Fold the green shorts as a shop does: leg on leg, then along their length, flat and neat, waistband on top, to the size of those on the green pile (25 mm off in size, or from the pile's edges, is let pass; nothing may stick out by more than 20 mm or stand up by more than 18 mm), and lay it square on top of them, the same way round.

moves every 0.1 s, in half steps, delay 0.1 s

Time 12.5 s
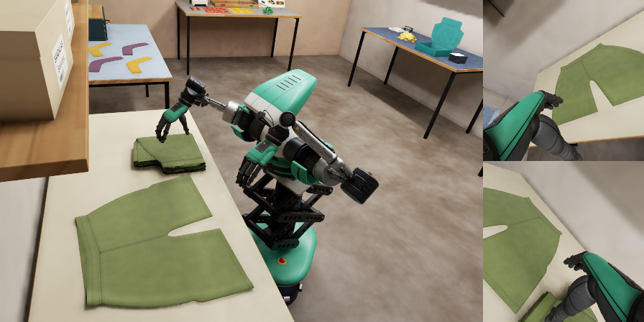C534 R444684557500600501422501437096t515488623i521606624m504606625r487607622l472604602e453677646 L521675486500600500577500563096t515512623i521394624m504394625r487393622l472396602e610670477

hold
E490503
E466510
E432520
E401529
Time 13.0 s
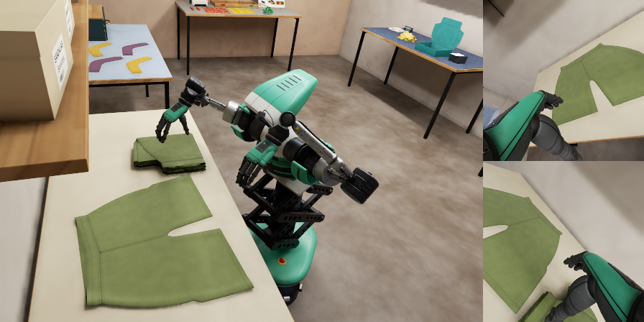C534 R444684557500600501422501437096t515488623i521606624m504606625r487607622l472604602e453677646 L521675486500600500577500563096t515512623i521394624m504394625r487393622l472396602e610670477

E381535
E377536
E391532
E421523
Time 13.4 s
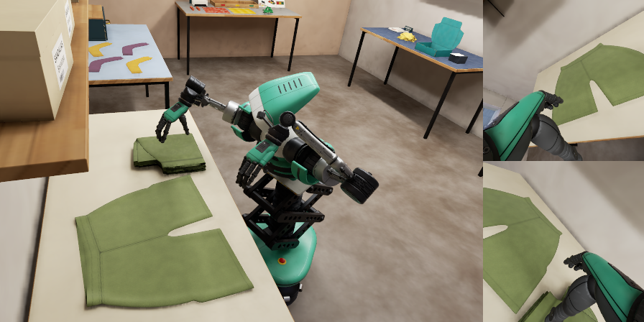C534 R444684557500600501422501437096t515488623i521606624m504606625r487607622l472604602e453677646 L521675486500600500577500563096t515512623i521394624m504394625r487393622l472396602e610670477

hold
hold
hold
hold
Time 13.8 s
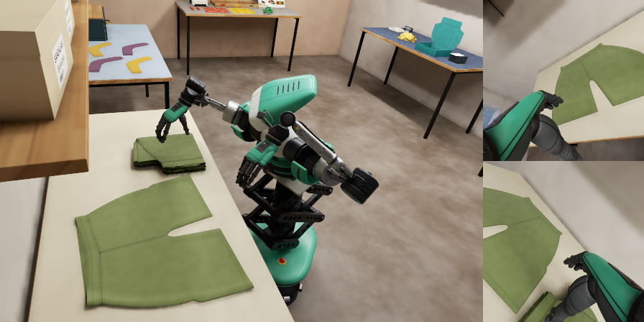C534 R444684557500600501422501437096t515488623i521606624m504606625r487607622l472604602e453677646 L521675486500600500577500563096t515512623i521394624m504394625r487393622l472396602e610670477

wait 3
E506504
E527515
E558531
E592549
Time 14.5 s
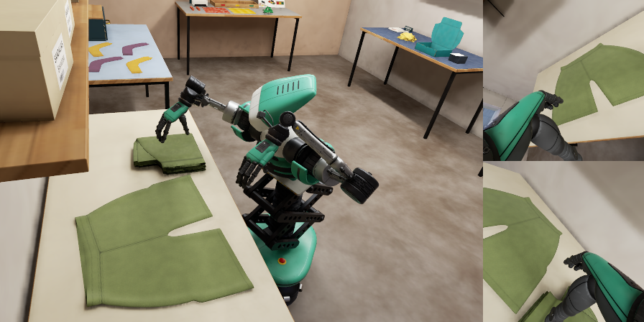C534 R444684557500600501422501437096t515488623i521606624m504606625r487607622l472604602e453677646 L521675486500600500577500563096t515512623i521394624m504394625r487393622l472396602e610670477

E619563
E633570
E631569
E614560
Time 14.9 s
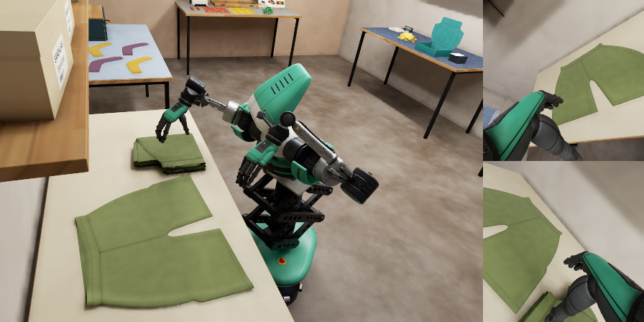C534 R444684557500600501422501437096t515488623i521606624m504606625r487607622l472604602e453677646 L521675486500600500577500563096t515512623i521394624m504394625r487393622l472396602e610670477

E585545
hold
hold
hold
